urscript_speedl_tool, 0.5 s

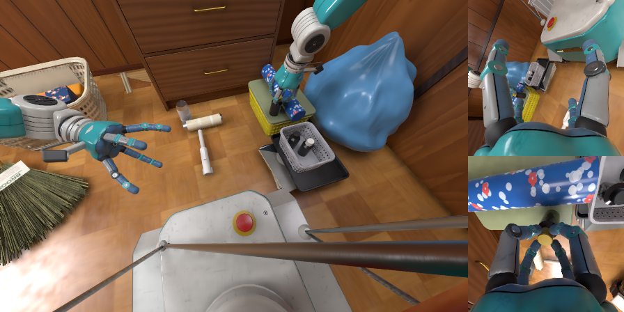R 163 382 459, -5 98 18, -57 12 -81, 25, tips 0 -18 122, 17 0 123, 0 20 123, -21 0 123. L -179 294 164, 92 29 -25, -30 14 -94, 126, tips 0 73 123, 73 0 123, 0 -73 123, -73 0 123. Camera 575, 0 87 49, 100 0 0

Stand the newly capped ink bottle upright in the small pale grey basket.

speedl(in_tool([-0.004, -0.001, 0.002, -0.22, 0.22, -0.35]), a=5) # right
rq_move(189) # right
set_thumb([0.000, -0.007, 0.002]) # right
set_index([0.009, 0.000, 0.000]) # right
set_middle([0.000, 0.004, 0.001]) # right
set_ring([-0.001, 0.000, 0.000]) # right
speedl(in_tool([0.000, 0.000, 0.000, 0.00, 0.00, 0.00]), a=5) # left
rq_move(0) # left
set_thumb([0.000, 0.000, 0.000]) # left
set_index([0.000, 0.000, 0.000]) # left
set_middle([0.000, 0.000, 0.000]) # left
set_ring([0.000, 0.000, 0.000]) # left
